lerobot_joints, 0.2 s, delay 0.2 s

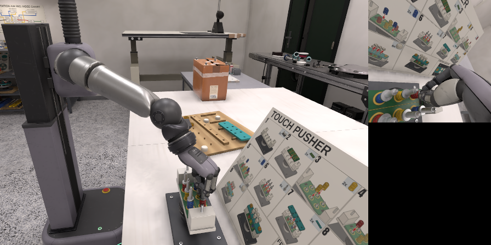R joints 141 73 5 52 117 36 -169, 437 -675 857, 0 0 -100, 73 -69 0, 0, tips 12 30 105, 14 47 106, 6 37 57, -8 34 51. Torso joints 685. Base. Camera 303 -1099 1220, 18 90 -39, 98 -19 2
{"j1.pos": 141.2, "j2.pos": 72.8, "j3.pos": 4.9, "j4.pos": 51.6, "j5.pos": 116.6, "j6.pos": 35.8, "j7.pos": -169.4, "grip.pos": 0, "thumb_x.pos": 12.5, "thumb_y.pos": 29.9, "thumb_z.pos": 105.1, "index_x.pos": 13.9, "index_y.pos": 47.0, "index_z.pos": 106.5, "middle_x.pos": 5.5, "middle_y.pos": 37.2, "middle_z.pos": 57.1, "ring_x.pos": -8.3, "ring_y.pos": 34.4, "ring_z.pos": 51.3, "t1.pos": 684.7, "forward.pos": 0.0, "left.pos": 0.0, "turn_left.pos": 0.0}

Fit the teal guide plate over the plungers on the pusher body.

{"j1.pos": 141.2, "j2.pos": 72.8, "j3.pos": 4.9, "j4.pos": 51.6, "j5.pos": 116.6, "j6.pos": 35.8, "j7.pos": -169.4, "grip.pos": 14, "thumb_x.pos": 12.5, "thumb_y.pos": 22.6, "thumb_z.pos": 105.1, "index_x.pos": 12.7, "index_y.pos": 56.8, "index_z.pos": 105.5, "middle_x.pos": 5.5, "middle_y.pos": 36.7, "middle_z.pos": 59.5, "ring_x.pos": -8.3, "ring_y.pos": 33.9, "ring_z.pos": 53.8, "t1.pos": 684.7, "forward.pos": 0.1, "left.pos": 0.2, "turn_left.pos": 0.0}
